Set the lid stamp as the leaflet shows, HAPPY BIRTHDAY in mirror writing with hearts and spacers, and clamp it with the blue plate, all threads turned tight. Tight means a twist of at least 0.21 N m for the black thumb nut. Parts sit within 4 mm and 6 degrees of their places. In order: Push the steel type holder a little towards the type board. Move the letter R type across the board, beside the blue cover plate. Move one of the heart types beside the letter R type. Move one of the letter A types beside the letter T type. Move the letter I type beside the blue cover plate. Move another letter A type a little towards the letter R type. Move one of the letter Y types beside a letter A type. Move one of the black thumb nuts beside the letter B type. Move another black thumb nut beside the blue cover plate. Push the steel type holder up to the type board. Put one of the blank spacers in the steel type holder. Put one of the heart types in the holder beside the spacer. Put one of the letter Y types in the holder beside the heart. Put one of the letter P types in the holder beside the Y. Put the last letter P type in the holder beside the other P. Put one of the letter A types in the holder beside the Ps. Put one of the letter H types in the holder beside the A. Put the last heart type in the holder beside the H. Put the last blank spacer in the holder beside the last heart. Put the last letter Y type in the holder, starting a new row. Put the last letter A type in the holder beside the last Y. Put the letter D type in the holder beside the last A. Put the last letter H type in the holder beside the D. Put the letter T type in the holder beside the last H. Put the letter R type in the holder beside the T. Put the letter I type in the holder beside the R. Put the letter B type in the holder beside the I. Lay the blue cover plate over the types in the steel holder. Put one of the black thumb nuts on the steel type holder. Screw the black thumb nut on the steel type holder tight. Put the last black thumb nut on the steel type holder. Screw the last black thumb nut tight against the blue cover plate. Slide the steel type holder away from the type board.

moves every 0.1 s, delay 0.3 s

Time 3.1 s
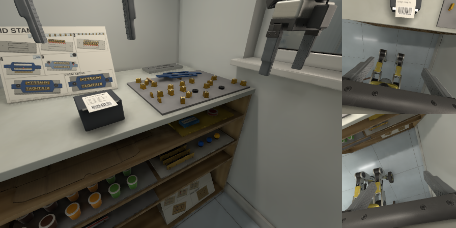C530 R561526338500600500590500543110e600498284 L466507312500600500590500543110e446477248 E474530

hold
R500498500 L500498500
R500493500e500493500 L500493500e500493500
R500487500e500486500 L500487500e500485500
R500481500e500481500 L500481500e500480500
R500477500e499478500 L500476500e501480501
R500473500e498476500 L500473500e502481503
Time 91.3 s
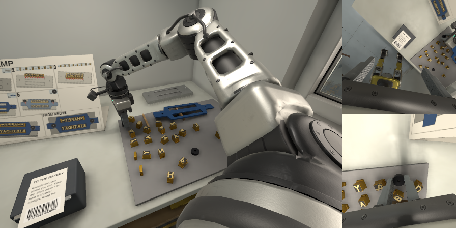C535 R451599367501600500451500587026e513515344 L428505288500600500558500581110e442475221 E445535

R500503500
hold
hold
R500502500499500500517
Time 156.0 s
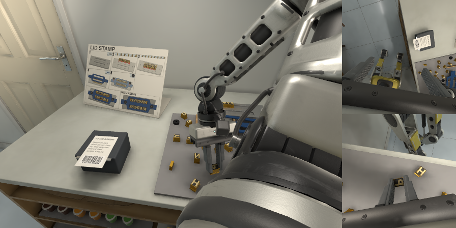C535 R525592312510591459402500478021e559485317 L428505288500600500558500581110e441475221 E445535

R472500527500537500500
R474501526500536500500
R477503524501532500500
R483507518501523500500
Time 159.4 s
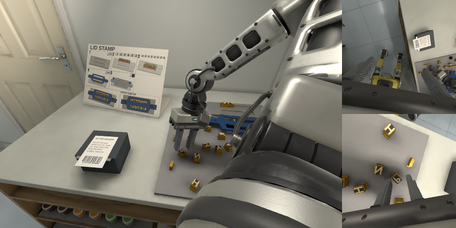C535 R505595332482596479412475460033e563493322 L428505288500600500558500581110e441475221 E445535

R500500500510456502500
R500500500509456501500
R501500500508456500500
R501501501508455499500
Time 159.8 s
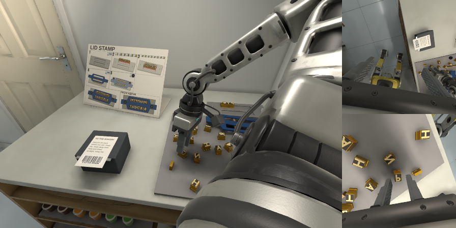C535 R506595333488598486457482411033e565496323 L428505288500600500558500581110e441475221 E445535

R501501501507455499500e498504504
R500500500506458498500
R501500500505462498500
R500500500503472498500
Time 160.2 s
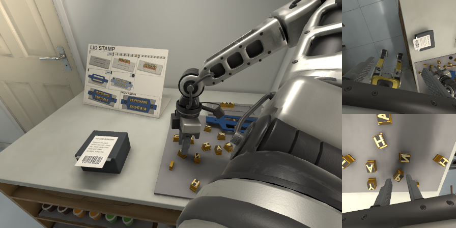C535 R506595333494600492514493401033e566499324 L428505288500600500558500581110e441475221 E445535

R500500500502483499500
R500500500501492499500
hold
hold
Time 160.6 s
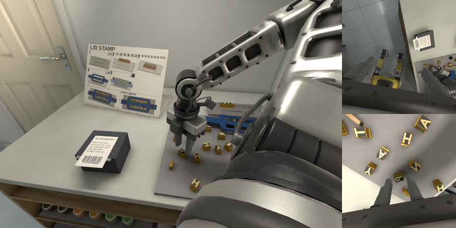C535 R506595333500600499570500428033e566500326 L428505288500600500558500581110e441475221 E445535

R500505500
R500511500
R500514501
R500513501
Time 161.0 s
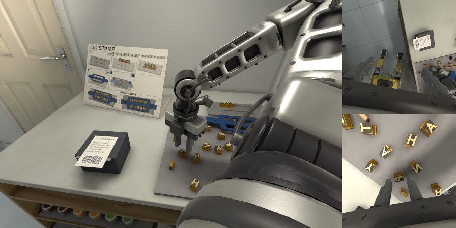C535 R506595333500600500575500434033e566500326 L428505288500600500558500581110e441475221 E445535

R500508500
R499504500500500501479
hold
R500500500
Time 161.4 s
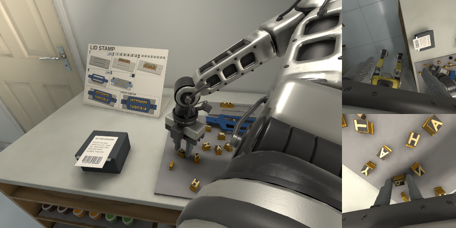C535 R506600333501600500575500434033e565504329 L428505288500600500558500581110e441475221 E445535

hold
R500498500
R500491500
R500483500
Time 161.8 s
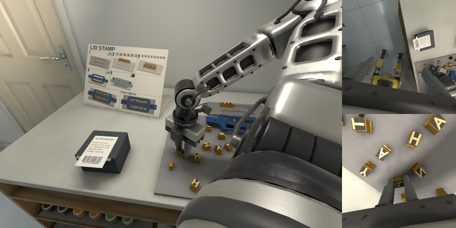C535 R506602333500600500575500434021e565504329 L428505288500600500558500581110e441475221 E445535

R501477501
R503476503500501500500
R511481511500504499500
R519488520500508500500
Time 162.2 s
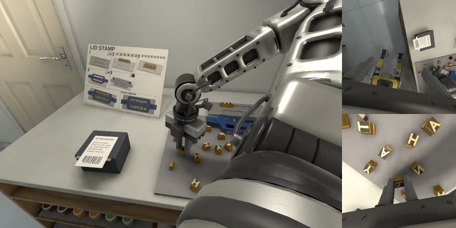C535 R506597333500600500575500434021e565502327 L428505288500600500558500581110e441475221 E445535

R529494531500512500500
R537498539500515500500
R542500543500516500500
R543500544500517499500
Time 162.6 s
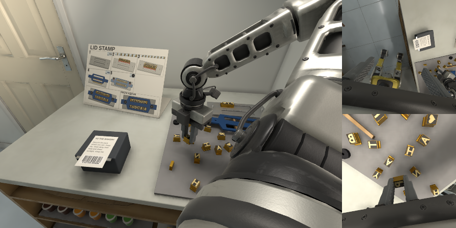C535 R512590340500600500569500428021e569496320 L428505288500600500558500581110e441475221 E445535

R542500543500517499500
R542500543500517499500
R542500544501517500500
R542500544501517500500
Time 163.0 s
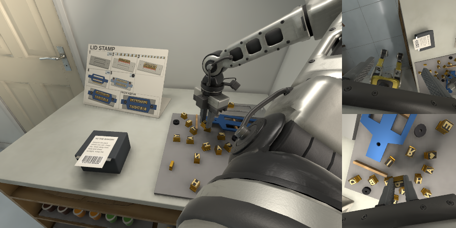C535 R528589356500600500552500415021e573496315 L428505288500600500558500581110e441475221 E445535

R542500543500516499500
R542500543500516499500
R542500544501517499500
R541500544501517500500
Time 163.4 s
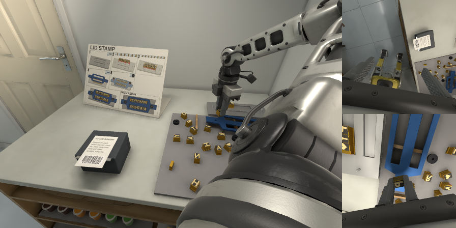C535 R548589377499600500526500403021e575501318 L428505288500600500558500581110e441475221 E445535

R537501540501515500500
R533502536501513499500
R526505528500510499500
R518509518500508499500
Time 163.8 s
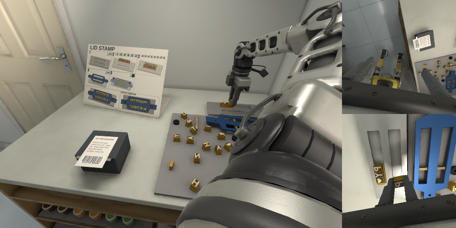C535 R566589395499600500501500400021e573511326 L428505288500600500558500581110e441475221 E445535

R510514509
R503515503
R500514500500500500500
R499511500
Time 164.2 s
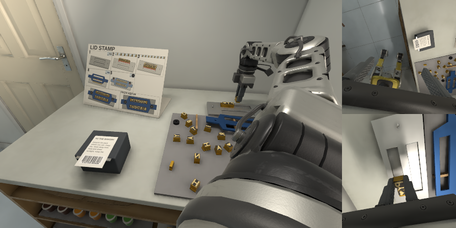C535 R576592405500600500487500401021e568526334 L428505288500600500558500581110e441475221 E445535

R500507500
hold
hold
hold
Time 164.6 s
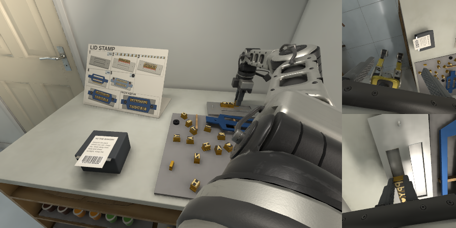C535 R576598406500600500487500401021e567530335 L428505288500600500558500581110e441475221 E445535

R500501500
R500503500
R499504500
R498502501
R497501502
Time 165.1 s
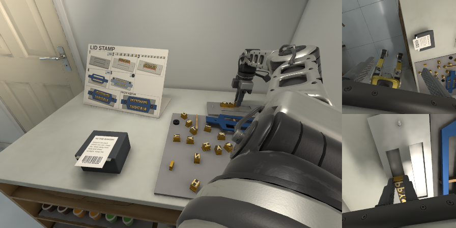C535 R576598406500600500487500401021e567531335 L428505288500600500558500581110e441475221 E445535

R497501502
R497501501
R498503500
R499505500
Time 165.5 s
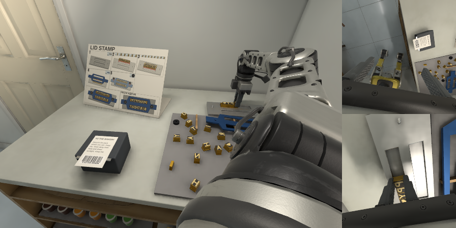C535 R576599406500600499487499401021e567532336 L428505288500600500558500581110e441475221 E445535

hold
hold
hold
R499500500500500500512
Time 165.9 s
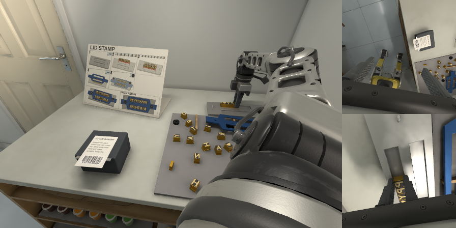C535 R575601406500600500487500401021e567532336 L428505288500600500558500581110e441475221 E445535

hold
hold
hold
R501497500
R501491500
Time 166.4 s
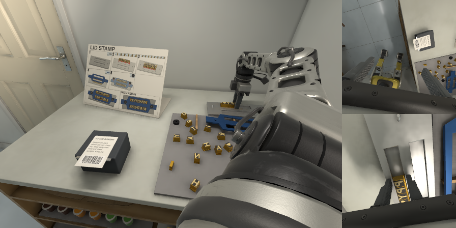C535 R575601406500600500487500401033e567532336 L428505288500600500558500581110e441475221 E445535

R498486498
R495484493
R490485484501499500500
R484489471500498500500
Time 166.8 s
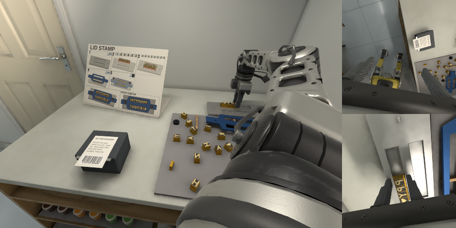C535 R575598406500600500487500401033e567531335 L428505288500600500558500581110e441475221 E445535

R480494461500498500500
R476498454500497500500
R473500449499497501500
R471500447499497501500
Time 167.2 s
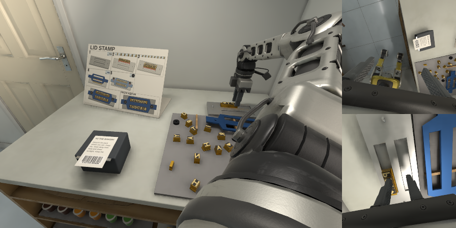C535 R570593397501600500489500401033e571516330 L428505288500600500558500581110e441475221 E445535

R470500447499496500500
R470500448499496500500
R471501448499496500500
R471502448499496500500
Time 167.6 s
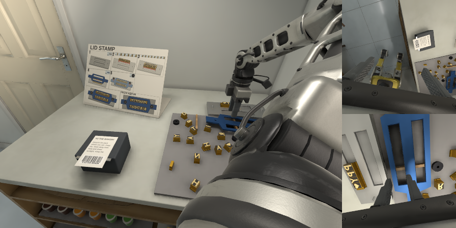C535 R560593378500600501492501400033e573499318 L428505288500600500558500581110e441475221 E445535

R471503449499497501500
R473505452499497501500
R477506459500497500500e490488494
R484505472500498500500e499497497
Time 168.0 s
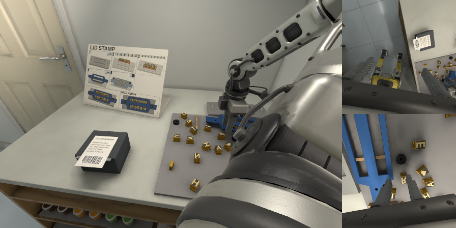C535 R546593353501600500498500400033e571488309 L428505288500600500558500581110e441475221 E445535

R491504484e505503498
R496502493
hold
hold
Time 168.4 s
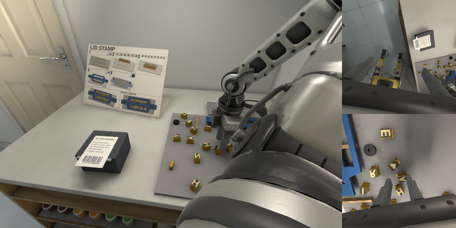C535 R538595338500600501501501400033e567483306 L428505288500600500558500581110e441475221 E445535

hold
hold
R500505501
R501510501
R501513500
